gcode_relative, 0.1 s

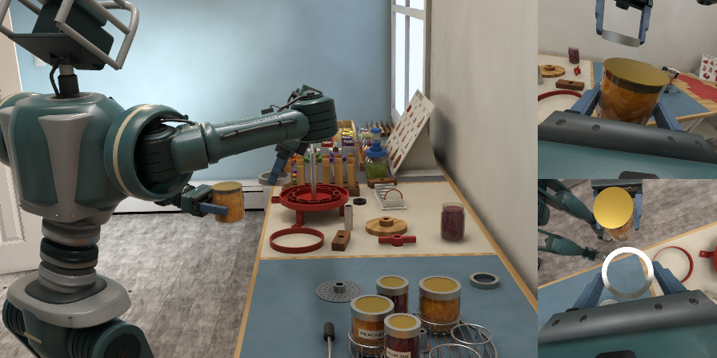R 500 -140 250, -20 38 -90, 89 46 0, 83. L 439 -37 169, 25 -97 -8, -97 -25 0, 81. Base. Camera -719 -1131 699, 74 61 -28, 63 -78 -5

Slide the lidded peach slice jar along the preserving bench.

T1 G91 G1 X0.2 Y-0.1 Z-0.5 A0.0 B0.0 C0.0 S73.0
T2 G91 G1 X9.0 Y-15.7 Z-0.6 A0.0 B0.0 C0.0 S71.2
